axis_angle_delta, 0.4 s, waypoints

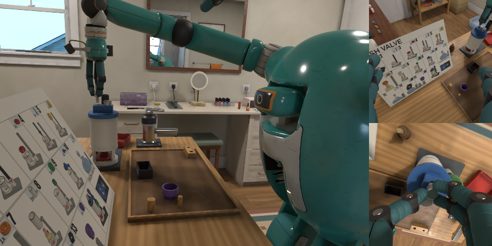R 603 -208 236, 0 -1 -100, 39 -92 1, 6, tips 0 -12 144, 12 11 146, -12 11 146. L 425 231 425, 70 -45 -56, -57 -82 -4, 126, tips 0 75 145, 12 -74 147, -12 -74 147. Base. Camera 495 589 333, -19 -95 -23, -98 18 5

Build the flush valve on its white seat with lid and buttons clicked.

right position: -0.1 0.1 -0.4; rotation: -0.95 -0.30 0.00 1.9; gripper: 0.0; thumb: 0.0 2.0 -1.0; index: 0.0 -1.7 -0.8; middle: 0.0 -1.7 -0.8
base: 0.0 0.0 0.0
